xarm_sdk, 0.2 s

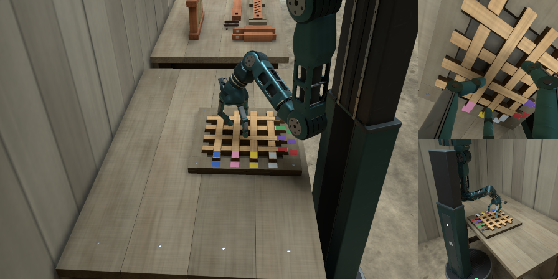R 203 -238 73, -2 0 -100, -94 34 2, 94, tips 0 -14 152, 66 38 153, -66 38 153. Base. Camera 574 900 890, -19 -78 -60, -96 26 -4
arm.set_servo_cartesian([203.0, -237.9, 73.4, 179.1, -0.5, -109.8])
arm.set_gripper_position(542)
arm.move_thumb(0.0, -13.8, 152.3)
arm.move_index(65.8, 38.0, 153.1)
arm.move_middle(-66.3, 38.3, 153.0)
base.move(0.0, 0.0, 0.0)

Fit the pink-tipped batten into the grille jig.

arm.set_servo_cartesian([195.9, -223.8, 102.9, 179.0, -0.4, -109.8])
arm.set_gripper_position(545)
arm.move_index(65.4, 37.9, 153.2)
arm.move_middle(-66.4, 38.9, 152.9)
